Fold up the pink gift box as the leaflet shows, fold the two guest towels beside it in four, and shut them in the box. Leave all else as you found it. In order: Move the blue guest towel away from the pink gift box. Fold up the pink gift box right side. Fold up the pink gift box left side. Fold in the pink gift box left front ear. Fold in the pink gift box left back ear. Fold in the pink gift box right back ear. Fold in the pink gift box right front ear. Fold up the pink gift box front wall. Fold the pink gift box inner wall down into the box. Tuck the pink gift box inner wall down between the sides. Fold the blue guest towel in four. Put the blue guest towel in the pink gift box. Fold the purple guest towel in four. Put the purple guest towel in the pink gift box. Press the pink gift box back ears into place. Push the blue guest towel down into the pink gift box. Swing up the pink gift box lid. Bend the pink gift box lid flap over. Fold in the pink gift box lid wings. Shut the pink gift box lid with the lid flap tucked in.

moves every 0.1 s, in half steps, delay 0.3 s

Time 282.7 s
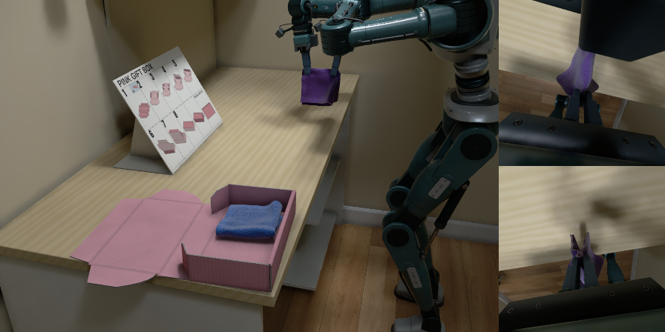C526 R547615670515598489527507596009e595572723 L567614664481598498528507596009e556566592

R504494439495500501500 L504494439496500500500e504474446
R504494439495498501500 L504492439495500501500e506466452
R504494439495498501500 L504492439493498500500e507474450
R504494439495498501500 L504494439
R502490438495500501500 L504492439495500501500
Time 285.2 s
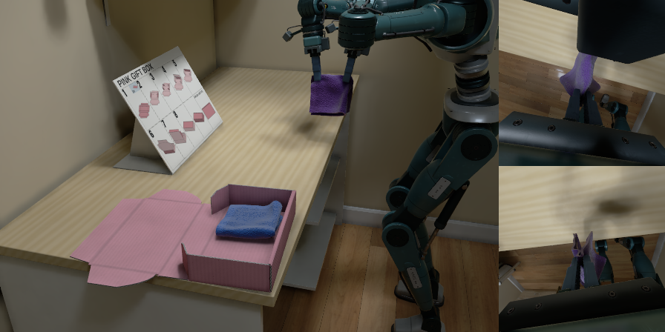C526 R549610631512597479525518595008e591569698 L570609626479597488525517595009e563558560

hold
hold
hold
hold
hold
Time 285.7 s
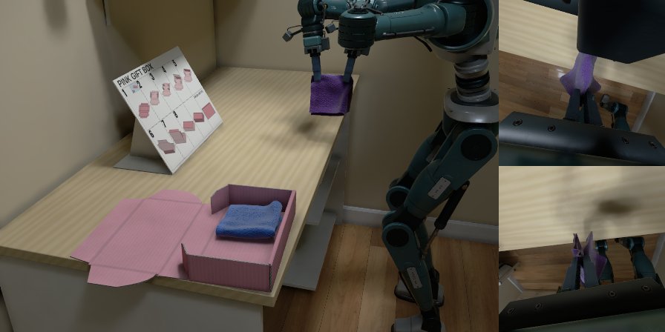C526 R549610631512597479525518595008e591569698 L570609626479597488525517595009e563558560

hold
hold
hold
hold
B500502500
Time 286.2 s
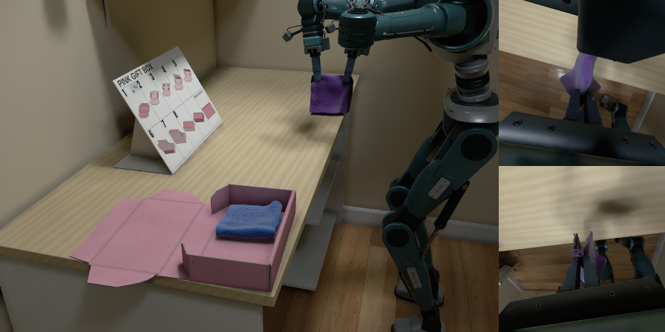C526 R549610631512597479525518595008e591569698 L570609626479597488525517595009e563558560

B500505500
L499500497 B501507500
L499500497 B501508500
B501510500
B501512500
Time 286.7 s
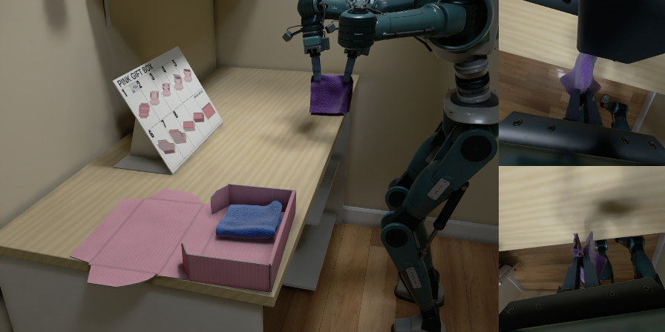C526 R549610630512597479525518595008e591569697 L570609625479597488525517595009e562558558

B501514500
B501515499
B501517499
B502519500
B502521500
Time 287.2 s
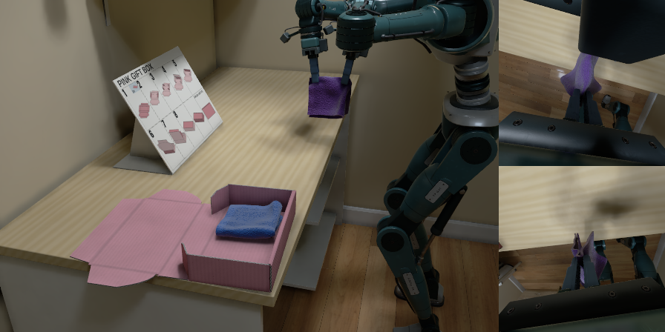C526 R547610625512597479525518595008e588569691 L567609619479597488525517595009e560558552

B502522500
B502523499
B502525499
B502527500
B502528500
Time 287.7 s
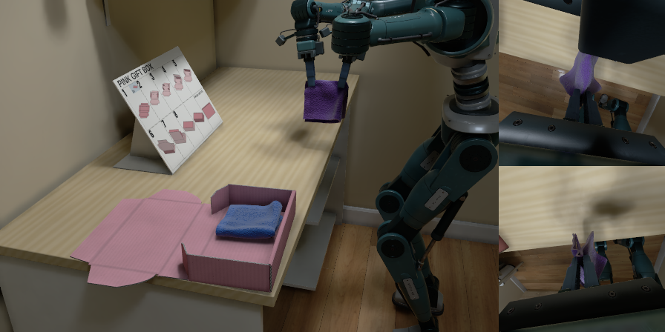C526 R543610615512597479525518595008e584569681 L563609610479597488525517595009e555558542

B503529500
B503531499
B503533499
B503534499
B503534500
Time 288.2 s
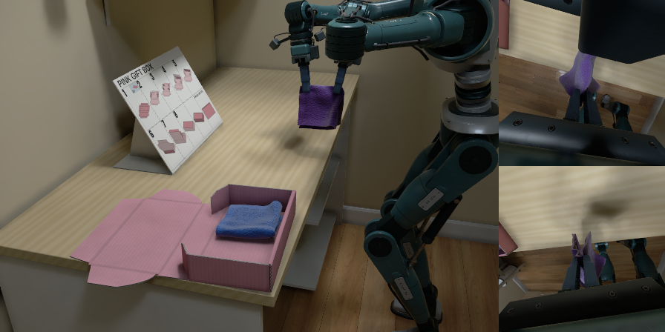C526 R537610602512597479525518595008e578569667 L558609597479597488526517595009e549558529

B503535500
B503536499
B503538499
B503539499
B504539500
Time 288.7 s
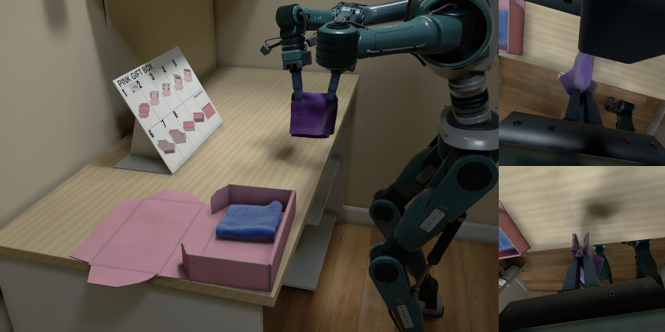C526 R530610586512597479526518595008e572569650 L550609580479597488526517595009e542558512

B504540500
B503540499
B503541499
B504541499
B504542500
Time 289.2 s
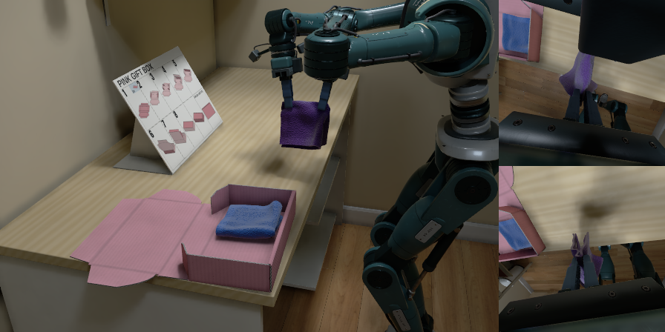C526 R522610567512597479526518595008e564569631 L542609562479597488526517595009e534558493

B504542499
B503543499
B503543499
B504543500
B504542500
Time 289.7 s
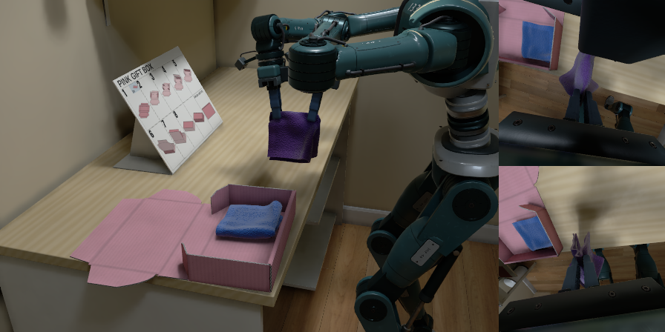C526 R513610547512597479526518595008e555569611 L534609542479597488526517595009e525558473

B504542499
B504542499
B504542499
B503542499
B503541499
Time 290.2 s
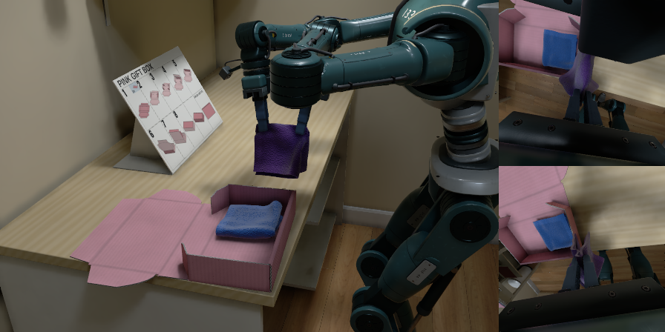C526 R504610527512597479526518595008e546569591 L525609521479597488527517595009e516558453

B503541500
B504540500
B504539499
B503538499
B503538499
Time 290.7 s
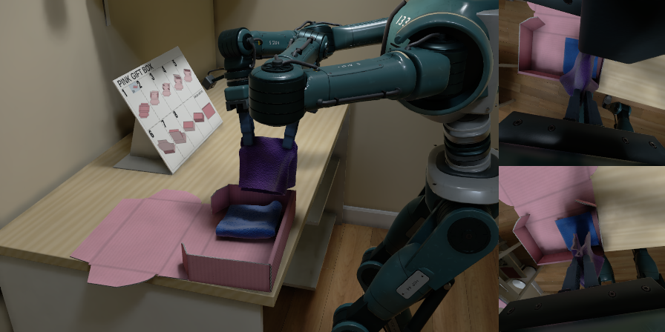C526 R496610507512597479526518595008e538569571 L516609501479597488527517595009e507558433

B503537500
B503536500
B503535499
B503534499
B503533499
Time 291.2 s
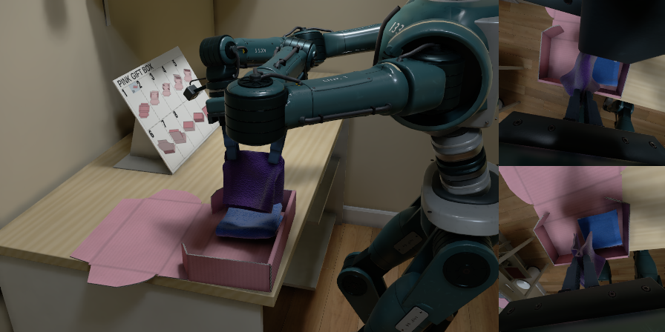C526 R488610489512597479527518595008e530569553 L508609483479597489527517595009e499558415

B503531500
B503530500
B502529500
B502527499
B502526499
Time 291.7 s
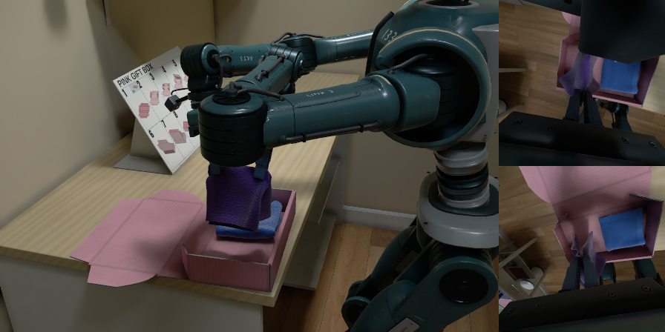C526 R481610473512597479527518595008e523569538 L501609468479597489527517595009e492558400

B502524499
B502523500
B502521500
B502520500
B502518500
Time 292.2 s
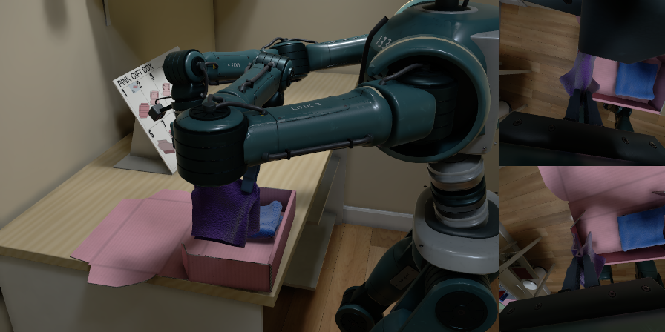C526 R475610461512597479527518595008e518569526 L495609455479597489527517595009e486558388

B501516500
B501514500
B501512499
B501511499
B501509500
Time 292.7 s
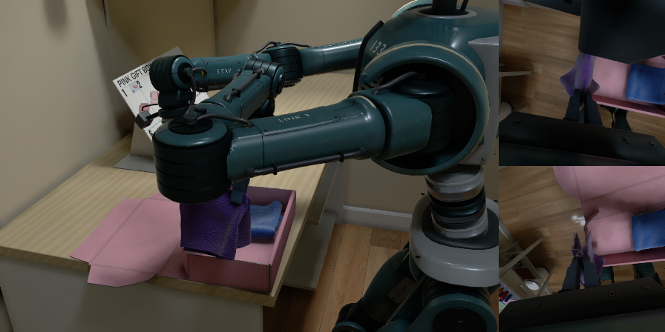C526 R471610452512597479527518595008e514569517 L491609446479597489527517595009e483558379

B501507500
B501505500
hold
B500501500
hold
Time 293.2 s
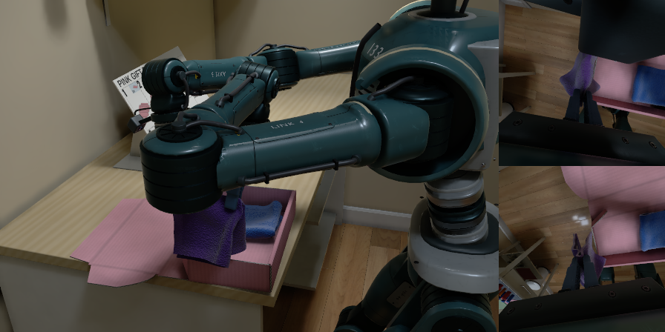C526 R469610448512597479527518595008e512569513 L489609442479597489527517595009e480558376

hold
hold
hold
hold
hold
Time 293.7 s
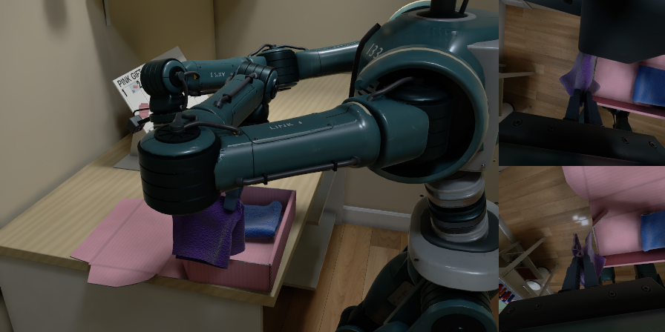C526 R469610447512597479527518595008e512569513 L489609442479597489527517595009e480558375

hold
hold
hold
hold
hold
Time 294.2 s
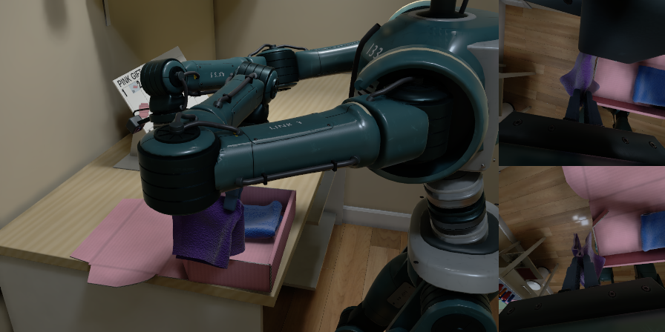C526 R469610447512597479527518595008e512569513 L489609442479597489527517595009e480558375

R503508488497498501500 L504508489497498501500
R507516474495496501500 L507516476495496501500
R509520466495496501500 L510520468493496503500
R509520466495496501500 L509520470493496503500
R510520468495496501500 L510520471493496500500
R509520470492496502500 L509520473493496500500
R505524480 L505522480495498501500
R500526488495500501500 L500526488
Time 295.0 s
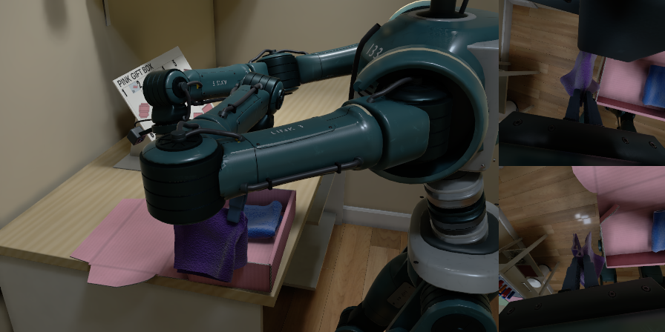C526 R471614440512596475524522595008e513572509 L491614435477596484524522595009e482560372

R497528493 L499528495497500501500
R496530495497500501500 L499530495496500500500
R499530495497500501500 L499530495
R500528496496500502500 L499528495496500502500
R502524508495500501500 L501524505495500501500
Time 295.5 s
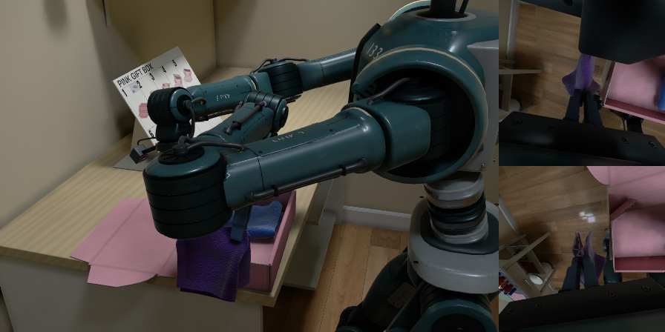C526 R471621436511595471523526594008e514576508 L492620432477595480523526594009e483564371

R503522518495500501500 L505522519495500501500
R505520526493500500500 L507520527495500501500e479500550
R506518525492500502500 L507520527493500503500e476488556
R506518525492500502500 L506518525493500503500e481494551
R507518527495500501500 L507518527495500501500e484496553
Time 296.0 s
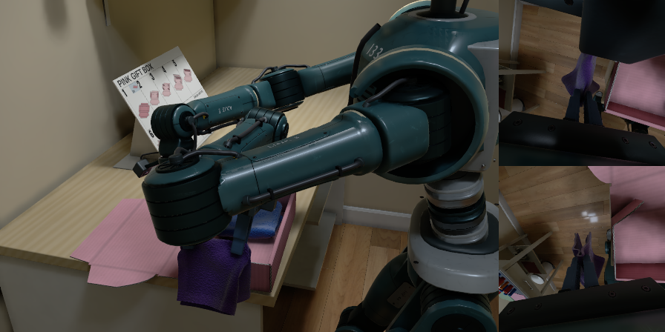C526 R472628438510594468523529593008e515581513 L492627433476594476523530593009e480567377

R508518533495500501500 L509516531493500500500e483492562
R510514538495500501500 L510514538493500500500e485494568
R509512543493500500500 L510512541495500501500e488490570
R509512543493500500500 L509510543495500501500e492486575
R509512543493500503500 L510510541495500501500e497496571
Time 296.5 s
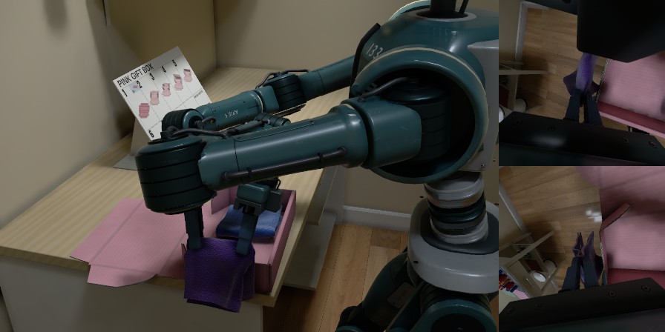C526 R474633446509592462522535591008e518587524 L494632441475592470522536591009e476565393

R510510541495500501500 L512512542495500501500e499508560
R510512538 L511512537
R507512535 L507510535
R506512532 L508512533
R508510530 L508512533
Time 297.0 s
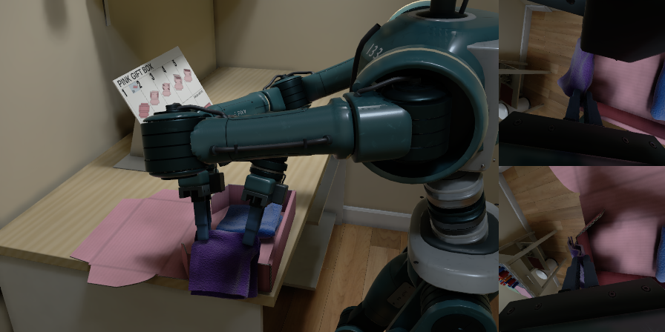C526 R476636457508590457522540589008e523591536 L497635452474590465522540589009e475565409

R508510533 L508510533
R508512533 L508510533
R507514527 L507514527
R505518522503500499500 L505518522503500499500
R505520519504500500500 L505520519505500499500
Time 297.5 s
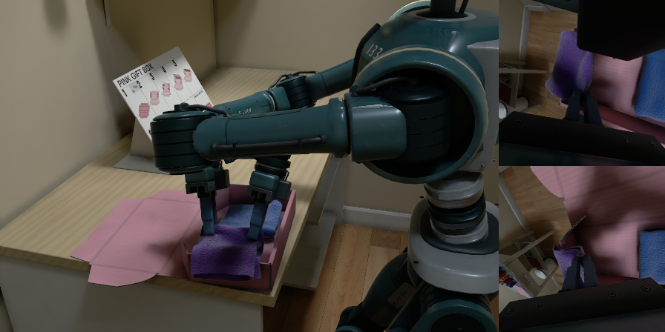C526 R478639466508590457522540589008e526593543 L499638461474590465522540589009e476568418

R505520519505500499500 L505520519505500499500
R505518519505500499500 L505520519505500499500
R504518521505500499500 L505518519505500499500
R503518518505500499500 L504518516505500499500
R502518515505500499500 L505518515505500499500
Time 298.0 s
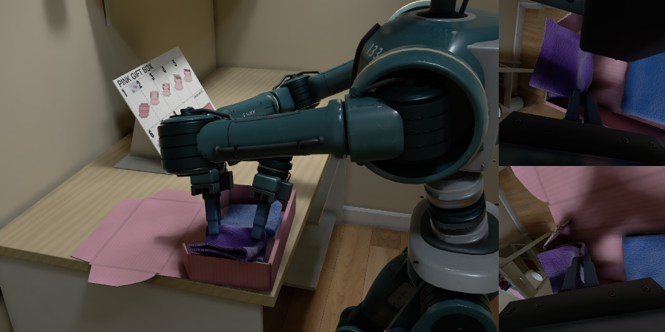C526 R480643471508591460522537590008e528594546 L500642466474591468522538590009e477572422

R503518514505500499500 L503518514505500499500
R503518514505500499500 L503516514507500500500
R503518514507500500500 L503516514507500500500
R502518513507500500500 L504518512507500497500
R503514511505500499500 L503516511507500497500e501500503
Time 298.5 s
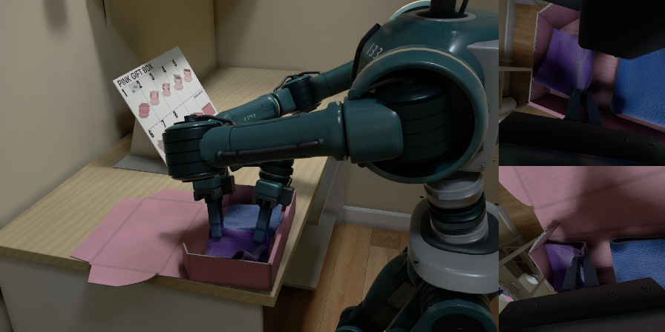C526 R481648475510593465523533592008e529594547 L501647471475593473522533592009e478575423

R503512511505500499500 L503512511505500499500e501500503
R503512511505500499500 L503510511505500499500
R501512510505500499500 L504512509505500499500
R501508505 L501508505
hold
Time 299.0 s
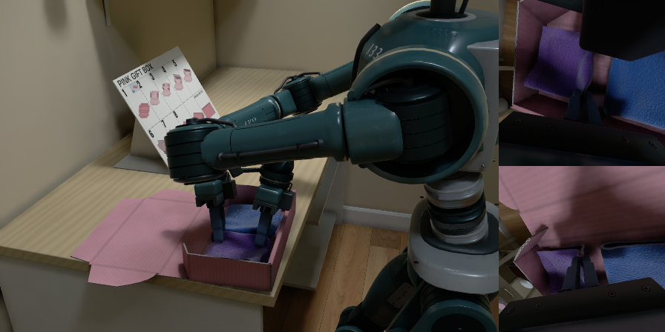C526 R482652479510595470523528593008e530595547 L502651474477595478523528593009e479577424

hold
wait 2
R500500504 L501502505
R502500508500500500506 L502502508500500500505
R502498508 L502500508
R502496504500500500514 L500498504500500500514
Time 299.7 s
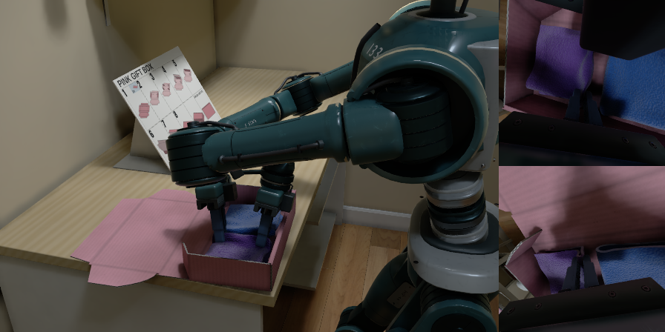C526 R482653480511595471523526594008e530595547 L502652475477595479523526594009e479577424

R501496503 L501496503
R501496503 L500494504500500500506
R500490507 L502490508503500499500
R503484511503500499500 L503484511
R503480514 L504482512503500499500
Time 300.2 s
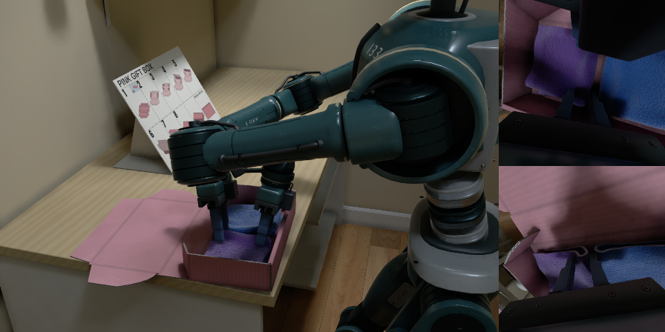C526 R482653481511595471523526594028e530594548 L503652476477595479523526594029e479577426

R503482514503500499500 L503480514503500499500
R503482514503500499500 L503480514503500499500
R502480513504500498500 L502480513503500499500
R502476508505500499500 L499476509505500499500
R502472504508500498500 L500472504508500498500
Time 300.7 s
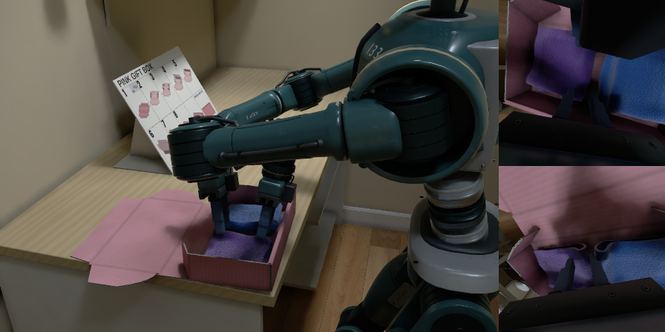C526 R483648484511596473523524594028e530592551 L504647479477596481523524594029e479575427

R502470501508500498500 L500470500508500498500
R500468500508498498500 L502468501508500498500
R499468502508500498500 L500468500508500498500
R500470500507500497500 L499470502
R502482501 L499482502503500499500
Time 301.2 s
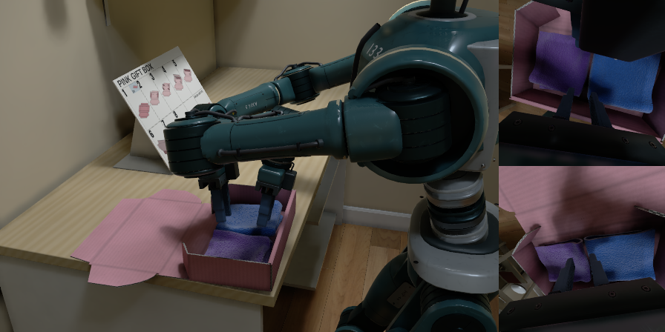C526 R483641486512597479524518595028e528588551 L504640481479597487523518596029e478572424

hold
hold
hold
hold
R500500500
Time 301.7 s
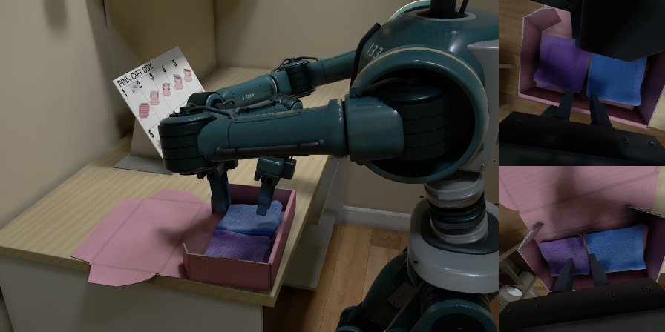C526 R484637486514597482524514596028e526585550 L504636481480597491524514596029e477570422

R495498513504496500500 L498498487504502498500e495494481
R487496537512492503500 L491496464510508495500e488488442
R483494555517488503500 L485494447516512493500
R482494561518486501500 L484494441516514493500
R484494553515482502500 L480496451511518493500
R491500539507474504500 L471498466503524495500
R495502527501470505500 L465500477496528495500
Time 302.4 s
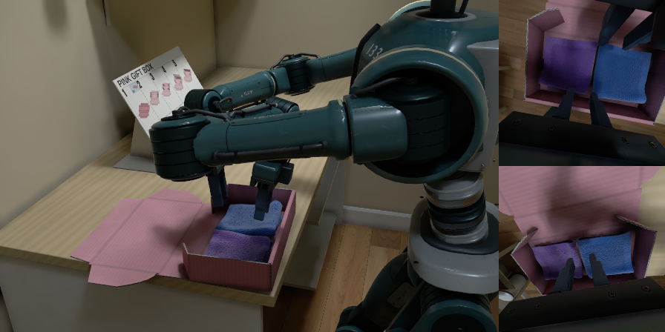C526 R481636494514599491517506598028e526581552 L502635473483599500530506595029e475569406

R498504522500468504500 L465500481494530494500
R499504521500466504500 L465500481494532494500
R499504521500466504500 L463500480496532495500
R498504522499468506500 L463500480496530495500
R497504521497468505500 L463500480496530495500
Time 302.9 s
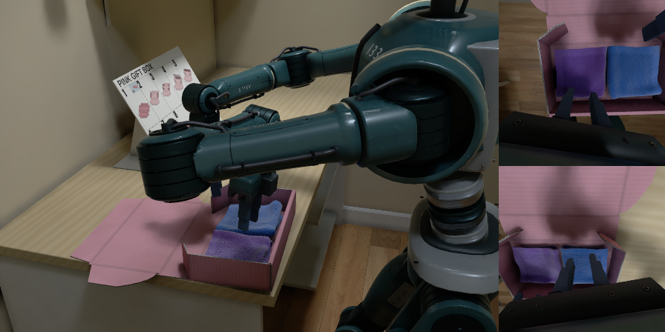C526 R479636503511599499492502600028e527579555 L494634465489599504551503586029e476565393

R498502520498468503500 L460502485496532495500
R498502520500468504500 L455506494496534495500e501488491
R498504522500468504500 L451506501498534496500e499486502
R498504522499468506500 L449506504498534496500e499494506
R499504521499466506500 L449506504498534496500
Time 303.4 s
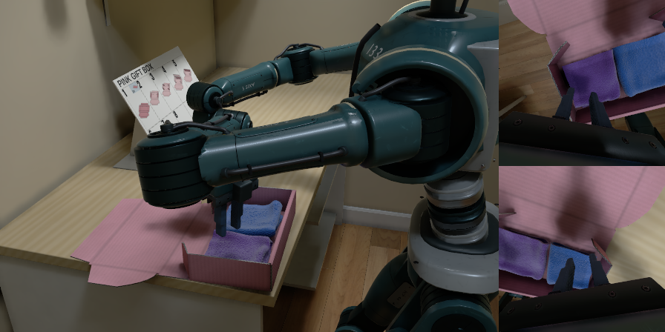C526 R479636508507600500463503593028e530578559 L484635461494600502574503568029e477563387

R499504521500466504500 L449508504498534496500
R497504521500468504500 L450508505498534496500
R497502521500468504500 L450506505498534496500
R500510516498474503500 L461512502499526497500
R500524507 L479526499
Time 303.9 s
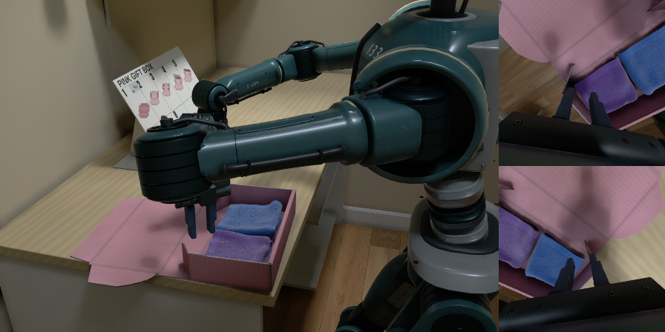C526 R478638514502600500437501578028e533577564 L470636462498600501591501542029e476562389

R501536503 L496536500500504500500
R500538500 L500538500
R500538500 L500538500
R500538500 L500538500
R498530499 L500530500
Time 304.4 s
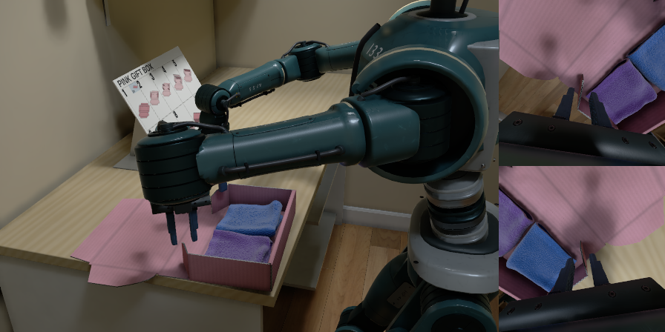C526 R478643517500600500426500568028e534580564 L464642462500600500596499528029e476566391

R500516500 L500514500
hold
L500500500
hold
R500500500500500500496 L500500500500498500496
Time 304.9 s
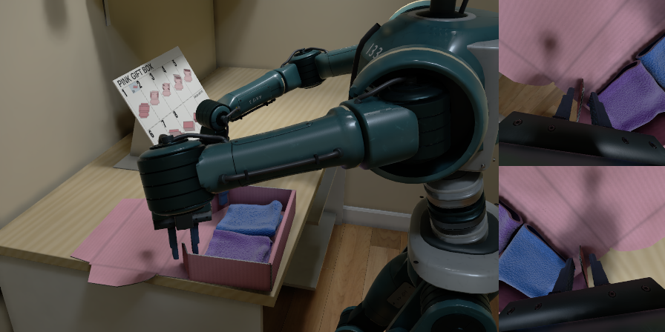C526 R478650517500600500427501568028e535582563 L464649462500600500596500528029e476569392

L498500499500496500500e498492503
R500500500500500500496 L498500499500496500496e498492503
Le499496502
R500500500500500500496 L500500500500500500496
hold
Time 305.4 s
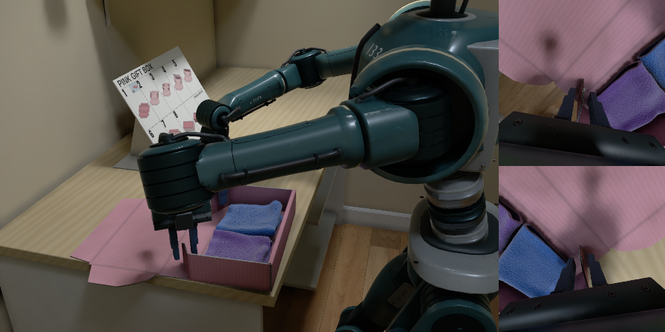C526 R478650517500600500427500568020e535582563 L464649462500600500595500530021e476568392

R500500500500500500496 L499500502500500500496
hold
R500500500500500500497 L500500500500500500497
hold
R500500500500500500497 L500500500500500500497
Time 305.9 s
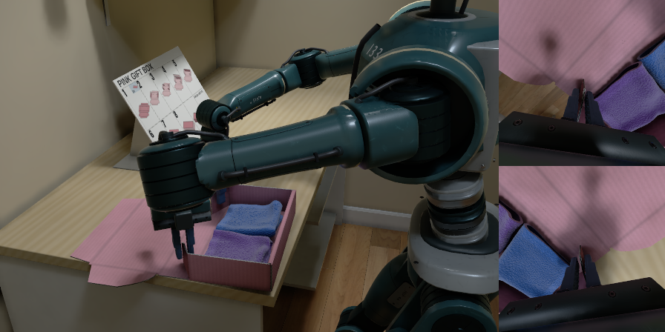C526 R478650517500600500427500568012e535582563 L463649462500600500595500530013e476568392

hold
R500500500500500500497 L500500500500500500497
hold
hold
R500500500502500501506 L502500501500500500506
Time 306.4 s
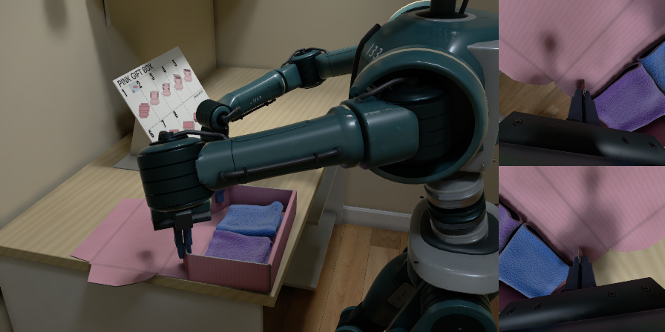C526 R478650517500600500427501568003e535582563 L463649462500600500595500530003e476568392

hold
hold
hold
L500500500
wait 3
R502500497500490500500 L504500500500512500500
R505500496500480500500 L508500502500524500500
R506500494500476500500 L511500502501528498500
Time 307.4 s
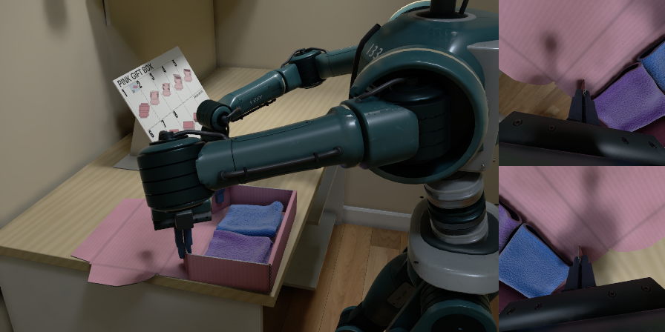C526 R478650517500600500427500568003e535582563 L464649462500600500595500530003e476568392

R506500494500476500500 L510500503501528498500
R508500495500476500500 L511500502500528500500
R508500495500474500500 L511500502500528500500
R508500495500474500500 L509500501500526500500
R508500495500474500500 L509500501500526500500
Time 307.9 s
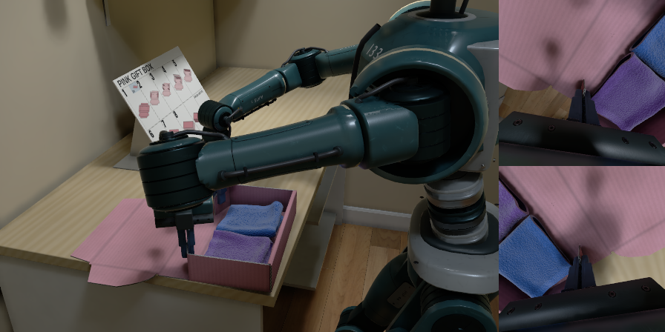C526 R479650516500600500416500554003e535582564 L466649462500600500600500509003e476568392

R508500495500474500500 L509500501500526500500
R509500496500476500500 L509500501501524498500
R509500496500476500500 L509498501501524498500
R507500497500476500500 L509498501500524500500
R507500497500476500500 L507500500500524500500
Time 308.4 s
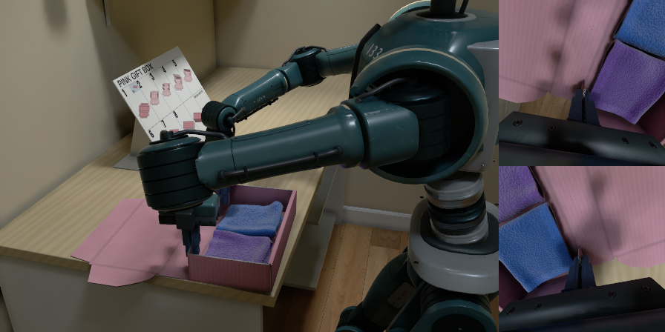C526 R481650515500600500405500532003e535581564 L468649462500600500599500485003e476568392

R508500498500476500500 L508500498500524500500
R508500498500476500500 L508500498500524500500e499492497
R507500497500478500500 L508498498500522500500
R504500498500486500500 L504498500500514500500
L502500501
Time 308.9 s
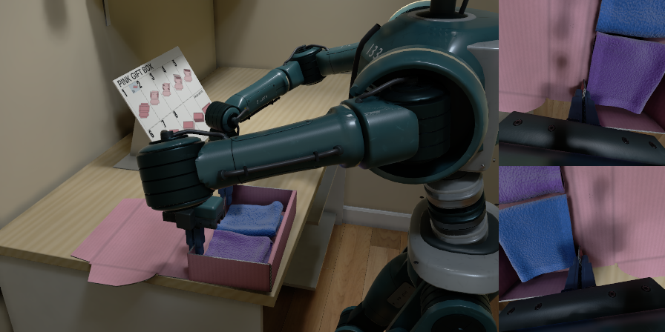C526 R484650514500600500401500511003e536580565 L470649462500600500593500464003e476567392

hold
hold
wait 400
R498498499497508501510 L499498502501492498510
R496496500497514501519 L496496502501486498519
R493494500500518500500 L495496501500482500500
